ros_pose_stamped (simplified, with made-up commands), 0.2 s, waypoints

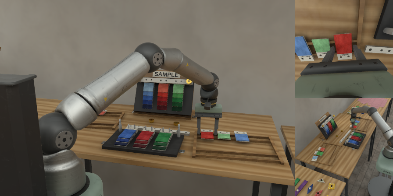R 609 -369 26, 0 0 -100, -11 99 0, 60. Base. Camera -618 -448 533, 92 26 -28, 27 -96 -1
pose: {position: {x: 0.6087, y: -0.3691, z: 0.0259}, orientation: {x: -0.057, y: 0.998, z: -0.002, w: 0.001}}
gripper: {position: 0.0601}
base: {forward: 0.0000, left: 0.0000, turn_left: 0.000}

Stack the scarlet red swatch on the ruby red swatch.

pose: {position: {x: 0.6087, y: -0.3691, z: 0.0239}, orientation: {x: -0.049, y: 0.999, z: -0.002, w: -0.001}}
gripper: {position: 0.0611}
